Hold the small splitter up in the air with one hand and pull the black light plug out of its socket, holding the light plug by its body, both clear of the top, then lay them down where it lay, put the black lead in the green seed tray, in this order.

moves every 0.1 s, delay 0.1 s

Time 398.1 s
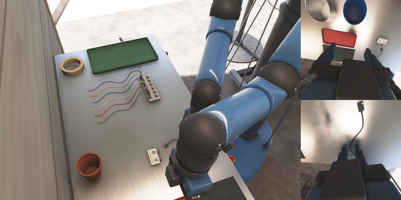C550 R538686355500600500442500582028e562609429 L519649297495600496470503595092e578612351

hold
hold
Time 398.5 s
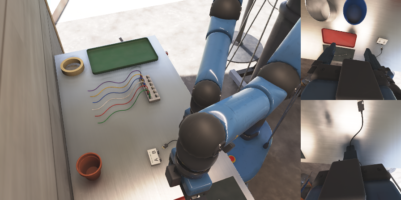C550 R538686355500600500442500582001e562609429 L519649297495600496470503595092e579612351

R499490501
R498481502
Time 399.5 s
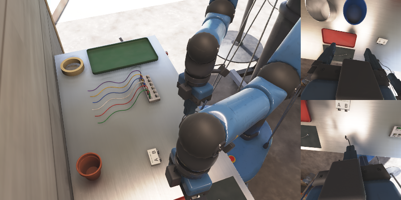C550 R529653360495599488447507584001e561617438 L519649297495600496470503595092e578612351

R488473508494503502500
R491480506496502501500
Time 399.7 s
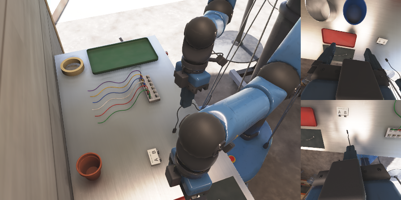C550 R526646362493598483449511585001e560618440 L519649297495600496470503595092e578612351

R495489503
hold
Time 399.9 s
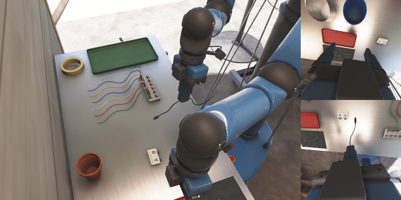C550 R525643364492598481450513585001e559618441 L519649297495600496470503595092e578612351

hold
hold
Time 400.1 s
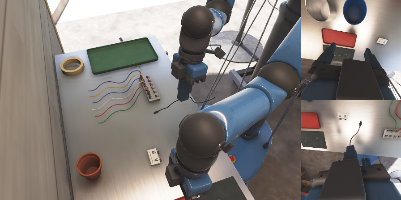C550 R524642364492598481450513585001e559618441 L519649297495600496470503595092e579612351

hold
hold
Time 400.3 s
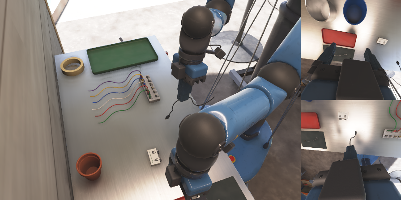C550 R524642364492598481450513586001e559618441 L519649297495600496470503595092e579612351

hold
hold
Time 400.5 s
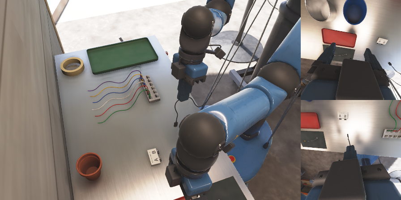C550 R524642364492598481450513586001e559618441 L519649297495600496470503595092e579612351

hold
hold
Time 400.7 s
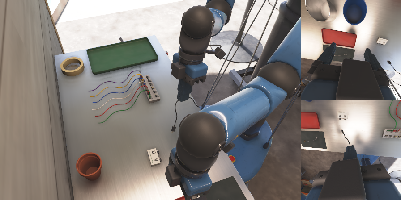C550 R524642364492598481450513586001e559618441 L519649297495600496470503595092e579612351

hold
hold
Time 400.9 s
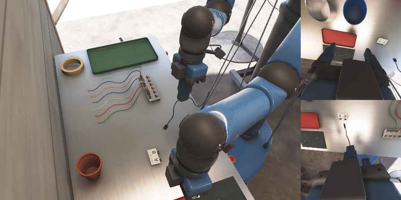C550 R524642364492598481450513586001e559618441 L519649297495600496470503595092e579612351

hold
hold
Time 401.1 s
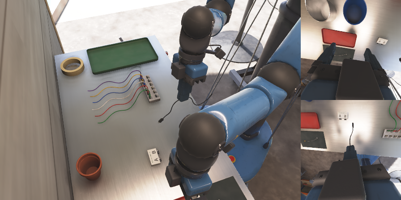C550 R524642364492598481450513586001e559618441 L519649297495600496470503595092e579612351

hold
hold
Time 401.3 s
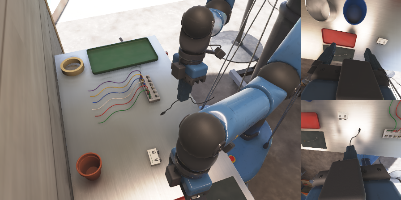C550 R524642364492598481450513586001e559618441 L519649297495600496470503595092e579612351

hold
hold
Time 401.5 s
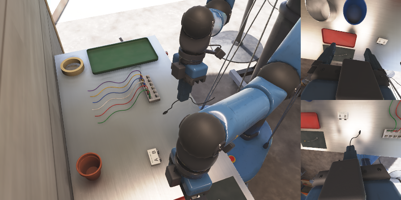C550 R524642364492598481450513586001e559618441 L519649297495600496470503595092e579612351

hold
hold
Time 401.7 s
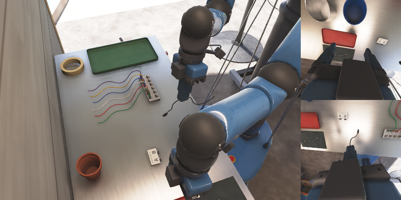C550 R524642364492598481450513586001e559618441 L519649297495600496470503595092e579612351

hold
hold
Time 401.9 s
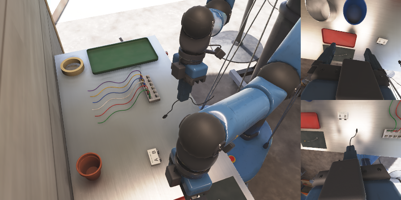C550 R524642364492598481450513586001e559618441 L519649297495600496470503595092e579612351

hold
hold
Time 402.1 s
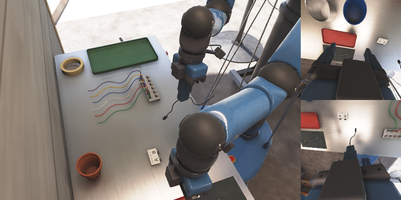C550 R524642364492598481450513586001e559618441 L519649297495600496470503595092e579612351

hold
hold
